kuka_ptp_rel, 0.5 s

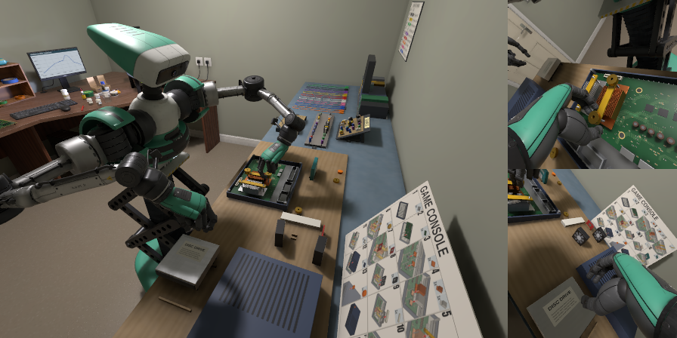R joints 111 105 -88 133 94 -64 5, 398 -324 163, 0 0 -100, 91 42 0, 32, tips 15 23 125, 23 71 126, 6 70 126, -10 40 66, -22 39 60. L joints 106 39 -102 88 132 -77 -86, 469 91 77, 0 1 -100, 60 80 1, 29, tips 14 -25 125, 24 -70 126, 6 -69 125, -10 -41 58, -22 -42 52. Torso joints 204. Base. Camera 698 -702 644, -29 78 -55, 94 34 -1

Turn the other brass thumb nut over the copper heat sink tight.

R: PTP_REL {A1 0.01, A2 -0.02, A3 0.01, A4 -0.06, A5 0.04, A6 -0.01, A7 -0.04}
R: GRIP(31.7)
L: PTP_REL {A1 15.91, A2 11.79, A3 -17.16, A4 23.68, A5 -21.64, A6 34.54, A7 61.20}
L: GRIP(31.9)
L: SET_middle({middle_x 0.5, middle_y 1.6, middle_z 1.0})
L: SET_ring({ring_x 0.1, ring_y 0.3, ring_z 3.2})
L: SET_little({little_x -0.4, little_y 1.8, little_z 3.8})
